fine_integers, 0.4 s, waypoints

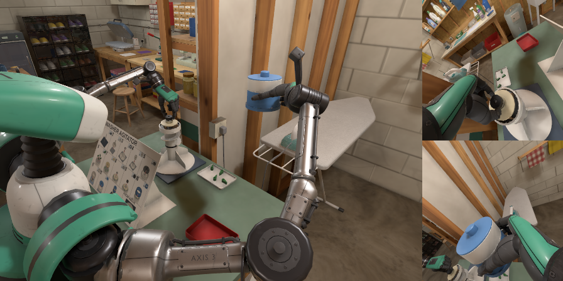R 625 -153 483, 8 93 -37, 100 -9 -2, 91, tips 14 -10 124, 20 96 126, 3 96 126, -13 94 122, -28 94 107. L 591 328 267, 0 0 -100, -29 96 0, 18, tips 15 -24 125, 15 -69 126, 7 -43 74, -10 -40 66, -21 -39 59. Base. Camera -11 -542 738, 61 61 -50, 71 -71 0
62497,-15273,48280,-15637,-14119,-10427,9147,1422,-1033,12353,2031,9648,12637,313,9579,12623,-1252,9364,12207,-2784,9408,10732,59128,32783,26729,4547,-31072,-74,1754,1476,-2371,12469,1472,-6950,12590,660,-4301,7398,-993,-3998,6598,-2118,-3873,5892,0,0,0

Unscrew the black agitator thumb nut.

62433,-15286,48348,-15619,-14117,-10432,7684,1412,2359,12757,2053,7704,12819,370,8272,12595,-1248,8870,12264,-2783,9491,10740,59068,32792,26678,14228,-27949,-53,0,1637,-3693,12135,1686,-5433,12194,660,-4304,7152,-993,-4048,6350,-2118,-3970,5712,0,-12,2
